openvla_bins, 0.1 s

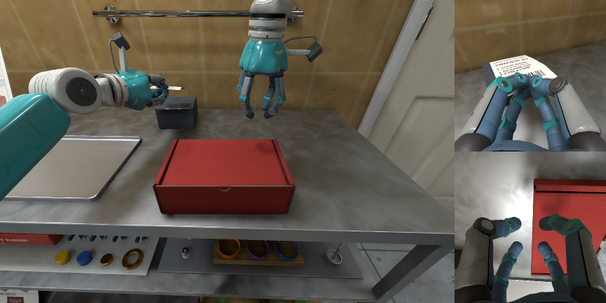R 64 -89 394, -1 80 60, -70 43 -58, 34, tips 0 -24 123, 23 0 123, 0 24 123, -23 0 123. L -164 -158 476, 38 -32 87, 71 -50 -49, 0, tips 0 6 123, 7 0 123, 0 -7 123, -7 0 124. Base. Head 1 34. Camera 1055, 0 -82 -57

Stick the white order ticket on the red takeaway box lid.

128 128 128 128 128 128 69 128 128 128 128 128 128 128 128 128 128 128 128 134 134 111 128 128 128 0 128 127 127 128 128 128 128 128 128 129 128 127 128 128 128 128 128
